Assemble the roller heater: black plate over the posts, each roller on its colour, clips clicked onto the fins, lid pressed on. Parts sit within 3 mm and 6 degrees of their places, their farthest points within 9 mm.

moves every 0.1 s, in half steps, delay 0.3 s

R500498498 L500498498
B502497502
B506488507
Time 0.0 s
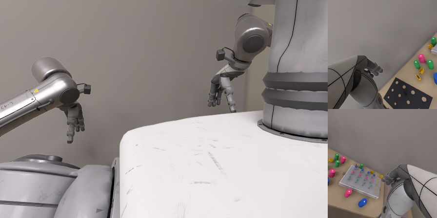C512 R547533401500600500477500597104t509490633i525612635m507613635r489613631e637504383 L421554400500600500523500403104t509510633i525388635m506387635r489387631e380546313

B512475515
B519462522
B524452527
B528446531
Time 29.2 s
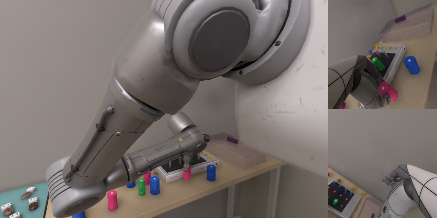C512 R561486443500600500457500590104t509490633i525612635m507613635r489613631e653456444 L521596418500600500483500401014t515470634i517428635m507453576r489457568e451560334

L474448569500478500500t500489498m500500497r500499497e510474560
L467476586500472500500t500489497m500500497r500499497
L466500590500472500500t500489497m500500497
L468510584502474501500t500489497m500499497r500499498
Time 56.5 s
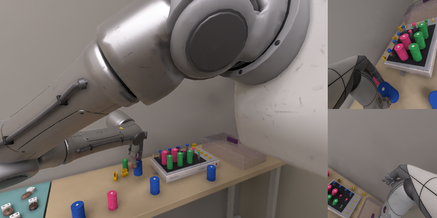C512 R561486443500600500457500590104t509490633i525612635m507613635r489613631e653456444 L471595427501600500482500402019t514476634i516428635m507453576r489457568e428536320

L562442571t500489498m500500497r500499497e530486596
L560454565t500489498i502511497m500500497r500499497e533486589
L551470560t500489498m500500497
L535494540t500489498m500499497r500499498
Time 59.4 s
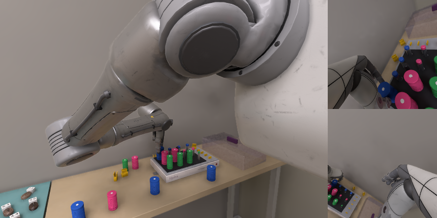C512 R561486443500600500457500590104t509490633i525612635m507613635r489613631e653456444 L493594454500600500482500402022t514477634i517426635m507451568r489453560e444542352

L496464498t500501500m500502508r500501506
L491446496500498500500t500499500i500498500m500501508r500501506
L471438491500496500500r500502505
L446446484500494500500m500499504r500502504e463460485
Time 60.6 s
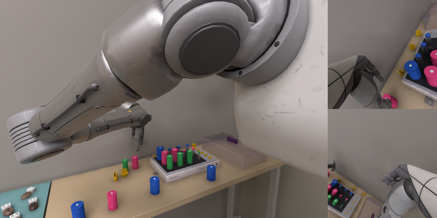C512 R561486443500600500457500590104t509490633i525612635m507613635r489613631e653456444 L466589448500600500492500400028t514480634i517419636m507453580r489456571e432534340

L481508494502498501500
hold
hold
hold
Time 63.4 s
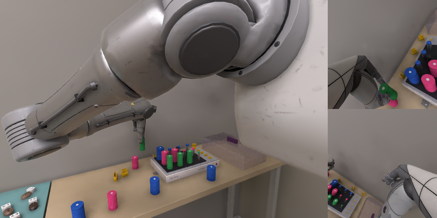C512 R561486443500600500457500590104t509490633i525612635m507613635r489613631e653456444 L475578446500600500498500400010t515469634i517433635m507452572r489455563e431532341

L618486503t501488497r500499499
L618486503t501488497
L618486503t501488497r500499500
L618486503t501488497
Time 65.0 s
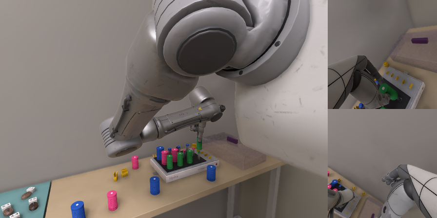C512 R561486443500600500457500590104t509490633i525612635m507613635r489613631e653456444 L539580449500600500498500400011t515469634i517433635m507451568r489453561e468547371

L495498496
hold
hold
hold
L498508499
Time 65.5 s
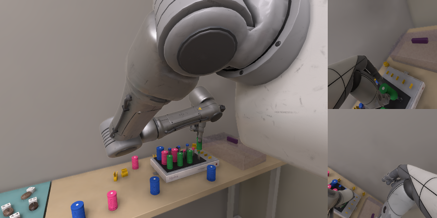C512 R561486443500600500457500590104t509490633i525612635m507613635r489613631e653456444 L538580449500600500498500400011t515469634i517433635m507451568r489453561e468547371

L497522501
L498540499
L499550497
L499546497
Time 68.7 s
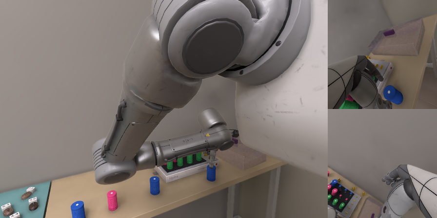C512 R561486443500600500457500590104t509490633i525612635m507613635r489613631e653456444 L547597424500600500482500402033t513483634i516416636m507453580r489457571e466558357

L499514497t501495500i500506500
L499526497
L499532497t501496500i500506500
L499528497t501496500i500506500
L501518498t501496500i500506500
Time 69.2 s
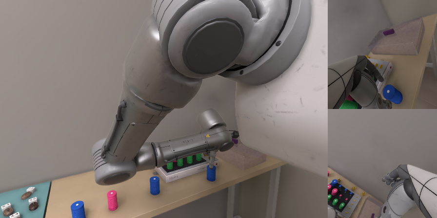C512 R561486443500600500457500590104t509490633i525612635m507613635r489613631e653456444 L547598424500600500482500402029t513481634i516419636m507453580r489457571e466558356

L501508498t501495500i500506500
L499500497t500499499i500502499
L499488497t500495499i500506499r500500499
L499472497t501491498i501509497m500500496r500500497e492486514
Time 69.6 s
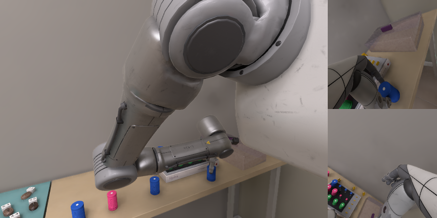C512 R561486443500600500457500590104t509490633i525612635m507613635r489613631e653456444 L547604424500600500482500402021t514476634i516425636m507453580r489457571e467560354

L499444497t501491498i501509498
L497418501t500490498i501509498r500500497
L494400510t500490498i501509498m500500497r500500497
L488394525t500489498i501511498m500500497r500500497e490450552
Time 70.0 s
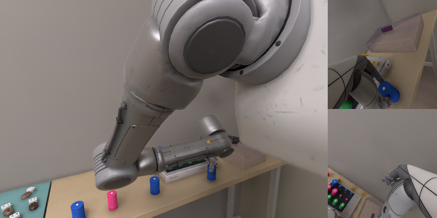C512 R561486443500600500457500590104t509490633i525612635m507613635r489613631e653456444 L547602424500600500483500402019t514476634i516427636m507453579r489457570e466560355

L476410553t501488498i502512497m500500497r500500497e486442555
L466434579t501488498m500500497r500499497e486442550
L456462597t501488498m500500497r500499497e487448542
L453482604t500488497m500500497r500499497
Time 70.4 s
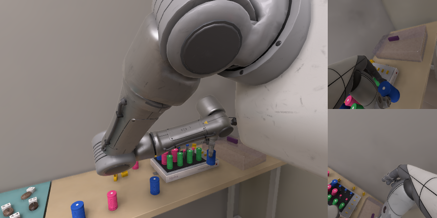C512 R561486443500600500457500590104t509490633i525612635m507613635r489613631e653456444 L546584427500600500483500402018t514475634i516428635m507453574r489457566e464553362

L452494606t500487497m500499497r500499498
L452498606t500487497
L455508598t500488498r500498499
L459518589t500488498m500499499
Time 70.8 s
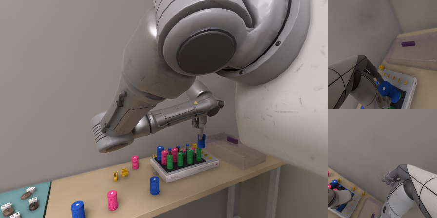C512 R561486443500600500457500590104t509490633i525612635m507613635r489613631e653456444 L538575446500600499482499402018t514475634i517428635m507453570r489455562e462542371

L473526560t500488498
L486528529t500487497
L493520506t500487497
Lt500488497
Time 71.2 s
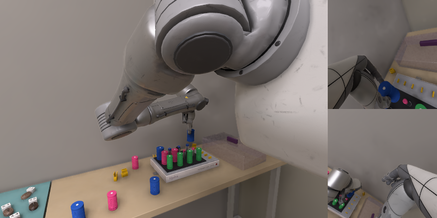C512 R561486443500600500457500590104t509490633i525612635m507613635r489613631e653456444 L530576466500600499482499402019t514475634i517428635m507452568r489454560e464536377

Lt500488497
Lt500488498
Lt500488498
Lt500488498
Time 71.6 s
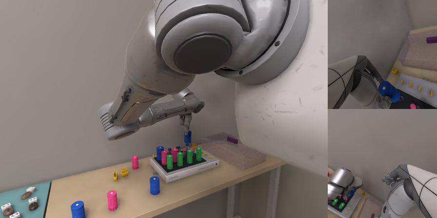C512 R561486443500600500457500590104t509490633i525612635m507613635r489613631e653456444 L528580471500600500482500402019t514475634i517428635m507451568r489453560e466537378

L498502499t500488497
L497510501t500488497e503496503
L497526501t500488497
L497544501t500488498
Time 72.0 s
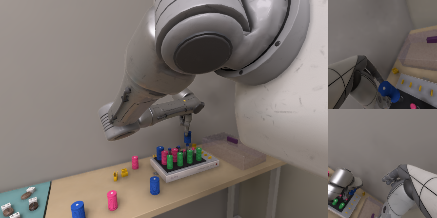C512 R561486443500600500457500590104t509490633i525612635m507613635r489613631e653456444 L528580471500600500483500402019t514475634i517428635m507451568r489453560e466537378

L499552497t500488498
L499542497t500488498
L499524497t500487497
Lt500487497
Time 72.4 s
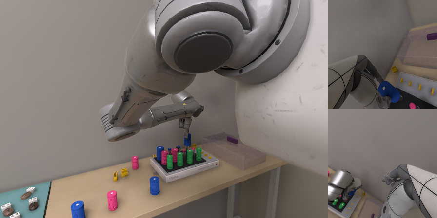C512 R561486443500600500457500590104t509490633i525612635m507613635r489613631e653456444 L527586471500600500483500402019t514475634i517428635m507451568r489453560e467538377

L499500497t500487497
Lt500488498
Lt500488498
L499500497t500494499i500506499
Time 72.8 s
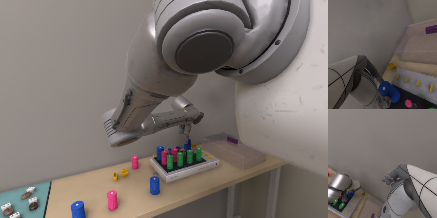C512 R561486443500600500457500590104t509490633i525612635m507613635r489613631e653456444 L527592471500600500482500402019t514475634i517428635m507451568r489453560e468541376

L499506497t500499500i500499500
L499508497t500501500
L501508498
Lt500501500i500499500
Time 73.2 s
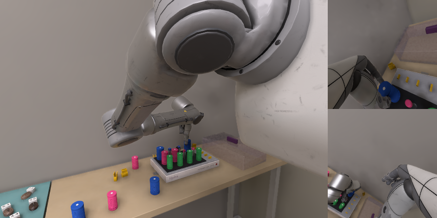C512 R561486443500600500457500590104t509490633i525612635m507613635r489613631e653456444 L527592471500600500483500402019t514475634i517428635m507451568r489453560e468542376

hold
L499496497t499504500i500495500m500500501
L499492497t499508499i500490500m500501506r500502505
L499478497i500490500r500503507
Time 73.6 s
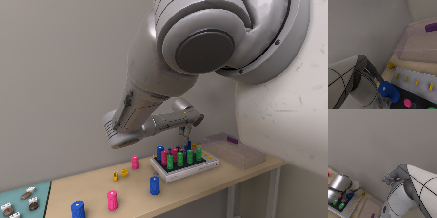C512 R561486443500600500457500590104t509490633i525612635m507613635r489613631e653456444 L527594472500600500483500402022t514477634i517427635m507451568r489453560e469542375

L499460497500498500500t500504500m499500506r500503507
L495438491500494500500t500499500m499500506r500501506
L490418481500490500500m500501506e477470510
L478418463500488500500r500500503e462472497
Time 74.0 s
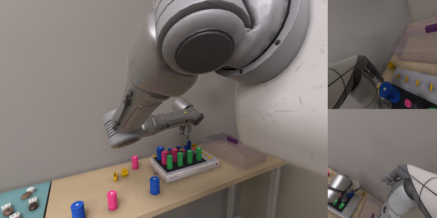C512 R561486443500600500457500590104t509490633i525612635m507613635r489613631e653456444 L527592472500600500483500402033t513484634i516418636m507452572r489455565e468542376

L465440438498488499500
L452472418498488499500m500500501
L445502408498490499500
L442520403497490501500
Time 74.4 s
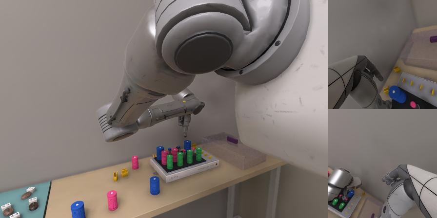C512 R562486443500600500457500590104t509490633i525612635m507613635r489613631e653456444 L525578468500600501488501401033t513483634i516415635m507453579r489456570e463537376

L442528403497490501500
L442530403499490502500e448522412
L442530403500492500500e449516408
L445530402498492499500e454514406
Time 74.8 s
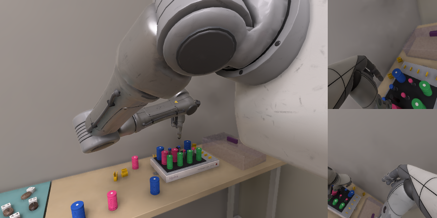C512 R561486443500600500457500590104t509490633i525612635m507613635r489613631e653456444 L515576451500600500496500400033t513483634i516415635m507453580r489457571e452541363

L443530401498490499500e458510401
L442530403497490501500
L444532404497490501500
L448536410498490499500
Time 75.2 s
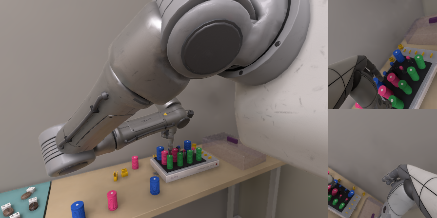C512 R561486443500600500457500590104t509490633i525612635m507613635r489613631e653456444 L504582432500600501502501400033t513483634i516415635m507453580r489457571e442545344

L455544421500490500500
L466544441499492502500
L482538465
L493526484498498499500
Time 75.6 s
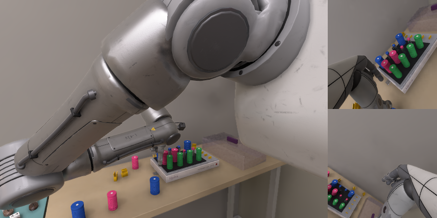C512 R561486443500600500457500590104t509490633i525612635m507613635r489613631e653456444 L492588413500600500510500400033t513483634i516415635m507453580r489457571e435546322

hold
hold
hold
L501498498
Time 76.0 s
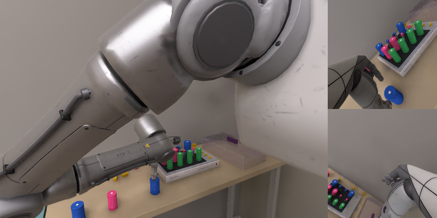C512 R561486443500600500457500590104t509490633i525612635m507613635r489613631e653456444 L487596405500600500513500401033t513483634i516415635m507453580r489457571e435548311

hold
hold
L502500501
hold
hold
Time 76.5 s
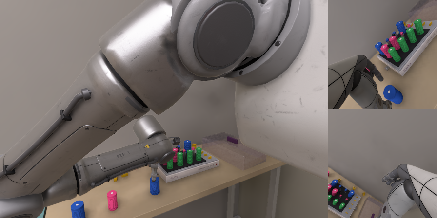C512 R561486443500600500457500590104t509490633i525612635m507613635r489613631e653456444 L487597405500600500514500401033t513483634i516415635m507453580r489457571e435548311

hold
L502504496t501498500i500503500
L501514498t501496500i500505500
L501526498i500505500
L501532498t501497501i500505500e507508499
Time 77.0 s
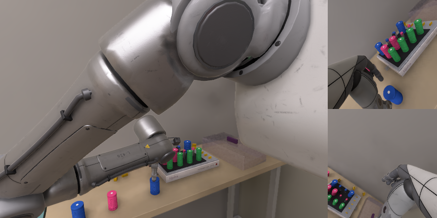C512 R561486443500600500457500590104t509490633i525612635m507613635r489613631e653456444 L488597405500600500514500401033t513483634i516415635m507453580r489457571e435548311

L501528498t501497501i500505500
L501518498i500505500
Lt501495500i500505500
L501502498t501494500i500505500
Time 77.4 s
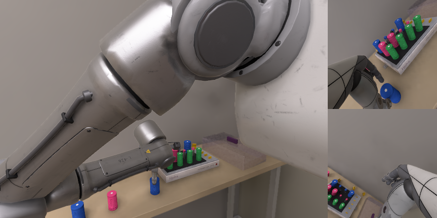C512 R561486443500600500457500590104t509490633i525612635m507613635r489613631e653456444 L488602405500600500514500401026t514479634i517421635m507453580r489457571e436550310

Li500505500
L501498498t500497499i500504499
L501488498t501493498i501508498m500500498r500500498
L501476498500498500500t501488497i502512497m500500496r500500497
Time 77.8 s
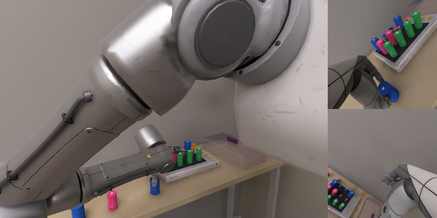C512 R561486443500600500457500590104t509490633i525612635m507613635r489613631e653456444 L488604405500600500514500401020t514476635i517426636m507453580r489457571e437551309

L502450501502496501500t501488497r500500497
L503428503499494502500t501487498i501512497m500500497r500500497
L510408517499490502500t501488498m500500497r500500497e489480554
L518404535500488500500t501488498m500500497r500500497e496482578
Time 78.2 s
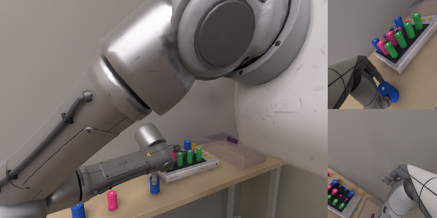C512 R561486443500600500457500590104t509490633i525612635m507613635r489613631e653456444 L488602405501600500514500401019t514475634i517427636m507453578r489457570e436550310

L530416560500488500500t500488497m500500497r500500497
L539434579500490500500t501488497m500500497r500499497
L545454592499490502500t501488497m500500497r500499497
L548466595500490500500t501488498m500500497r500499497
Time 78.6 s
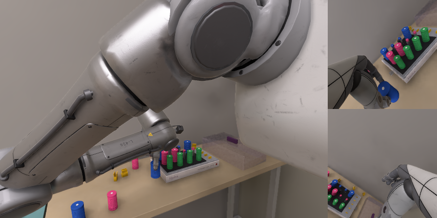C512 R561485443500600500457500590104t509490633i525612635m507613635r489613631e653456444 L489586409500600500520500402018t514474634i516427635m507453574r489457566e435547319

L549472598500490500500t501488498m500500497r500499498e555494613
L549474598500490500500t501488498m500499498e556486607
L547476597502490501500t501488497m500499498r499498499e561482600
L547476597502490501500t500488497m500499499e564482593
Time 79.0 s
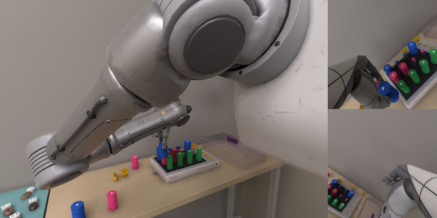C512 R561486443500600500457500590104t509490633i525612635m507613635r489613631e653456444 L498576427500600500528500404018t514474634i516427635m507453570r489456562e443547342

L547484597502490501500t500488497e567480586
L546498594503488499500t500488498e570482578
L538524576503488499500t500488498e562494554
L526548554502490501500t500488498e553506530
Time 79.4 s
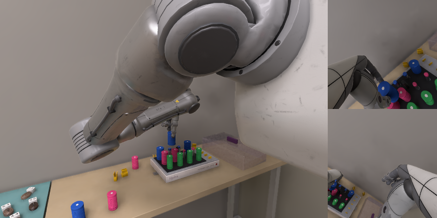C512 R561486443500600500457500590104t509490633i525612635m507613635r489613631e653456444 L507571447500600499534499406019t514474634i516427635m507452568r489454560e455544363

L512550529504492502500t500488497e533514509
L503540510t500488497e516514498
L499522497503498499500t500488497
Lt500488498
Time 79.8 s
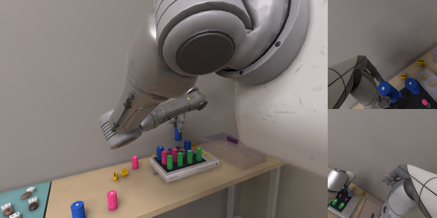C512 R562486443500600500457500590104t509490633i525612635m507613635r489613631e653456444 L516575464500600498542498409019t514474634i516427635m507452568r488453560e468542375

L497500497t500488498
Lt500488498
Lt500488497
Lt500488497
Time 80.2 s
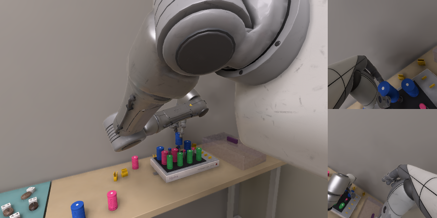C512 R561486443500600500457500590104t509490633i525612635m507613635r489613631e653456444 L516580465500600499544499410019t514474634i516427635m507452568r488453560e470544375

Lt500488497
L498496495t500488498
Lt499488498
Lt499488498
